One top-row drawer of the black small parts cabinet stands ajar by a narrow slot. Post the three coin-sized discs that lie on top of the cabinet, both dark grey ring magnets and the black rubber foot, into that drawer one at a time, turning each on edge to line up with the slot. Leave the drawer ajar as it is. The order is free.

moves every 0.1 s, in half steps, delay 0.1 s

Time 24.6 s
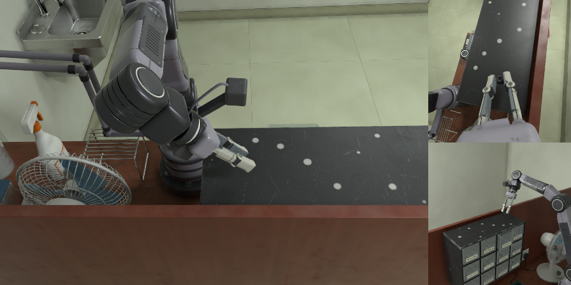C551 R501609333556581516538492408014

R525490525481474523500
R525492529481476523500
R526494531481476523500
R528496530480474521500
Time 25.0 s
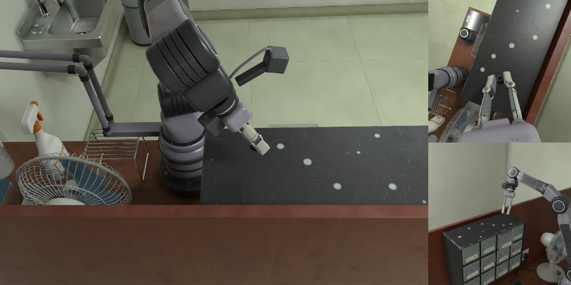C551 R506607339538591514556489418014

R528498530480474521500
R527500533480474521500
R527502533479474520500
R527502533478476518500
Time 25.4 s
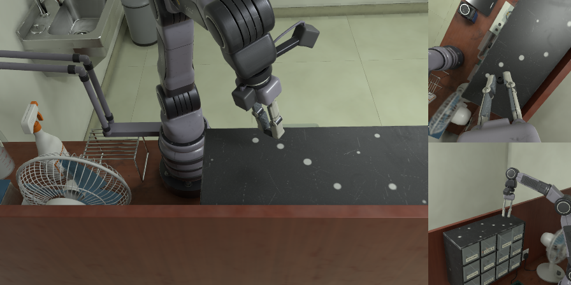C551 R512607345520598505573488433014

R526506531478476518500
R524508532477474516500
R523512530477474516500
R521514527477474516500
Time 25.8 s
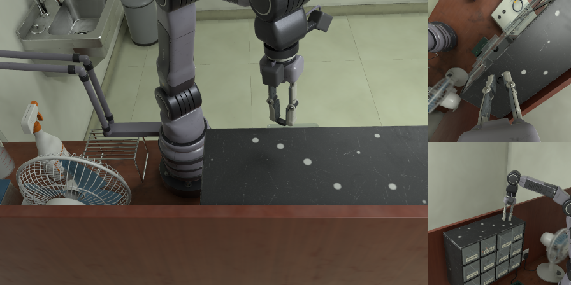C551 R518608352507599491586489450014

R518514526476474515500
R517518524476474515500
R514522519476474515500
R512524519475474513500
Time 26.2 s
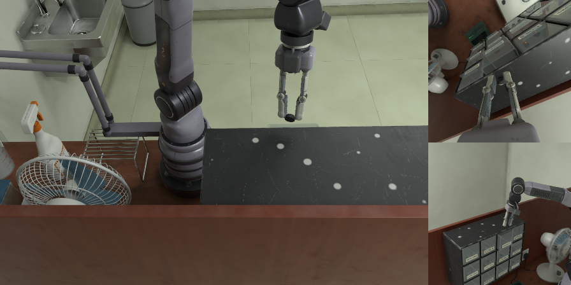C551 R522612357499596473595493470014

R508526516474474511500
R505526511476474510500
R501520506480478510500
R499514503484484508500
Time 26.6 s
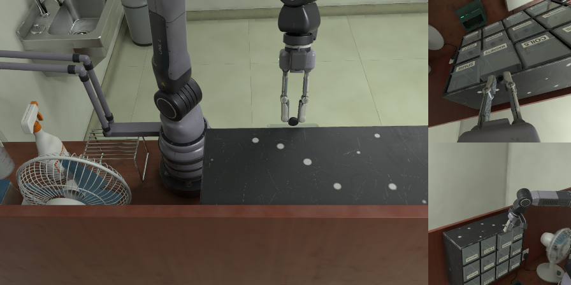C551 R523617360498590457599497487014

R501508502490490504500
hold
hold
hold
R500500500500500500522
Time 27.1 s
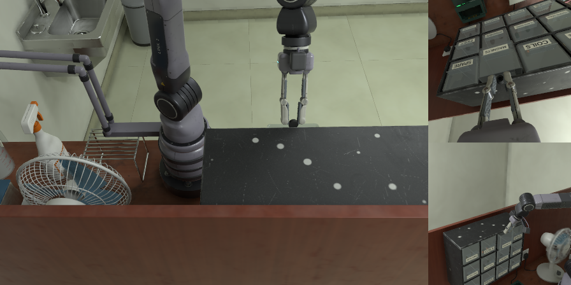C551 R524619361498587450600500496014

hold
hold
hold
hold
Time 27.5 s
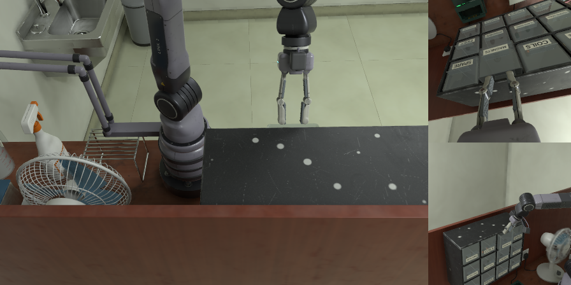C551 R524619361498587450600500496029

hold
R498492501
R498480501
R496464505500500500540
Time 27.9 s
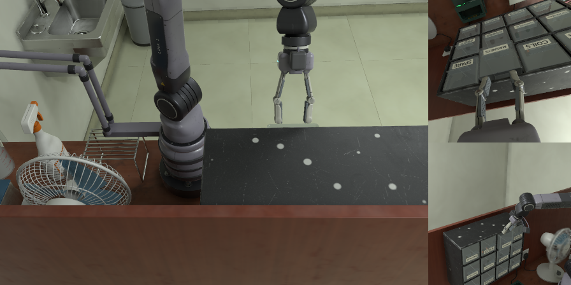C551 R523618361498587450600500496036

R492446510500500500540
R487438513500500500540
R486442516500500500540
R488456515500500500540
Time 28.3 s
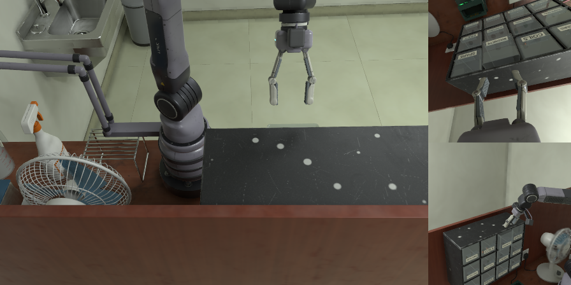C551 R522609362498587450600500496044

R492470510500500500536
R494484506
R497494502
hold
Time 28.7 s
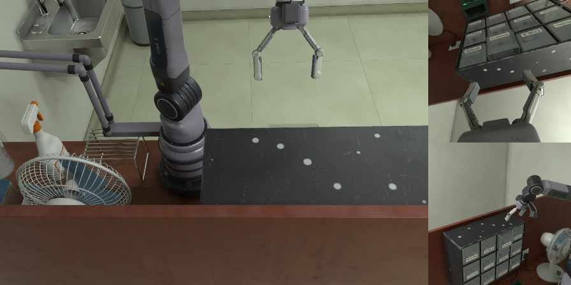C551 R519601365498587450600500496082

hold
hold
hold
hold
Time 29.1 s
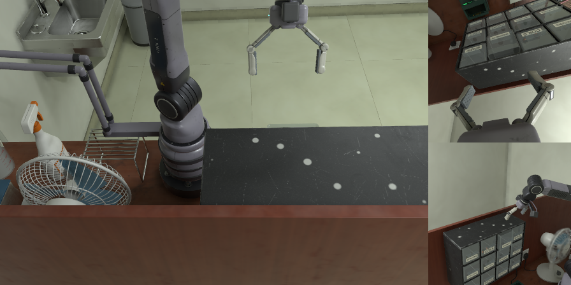C551 R519600365498587450600500496092

hold
hold
hold
hold
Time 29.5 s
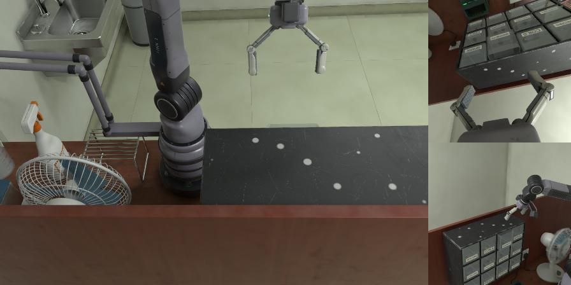C551 R519600365498587450600500496092

hold
hold
hold
hold
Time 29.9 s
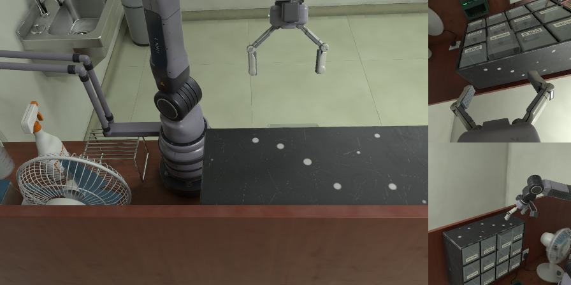C551 R519600365498587450600500496092

done
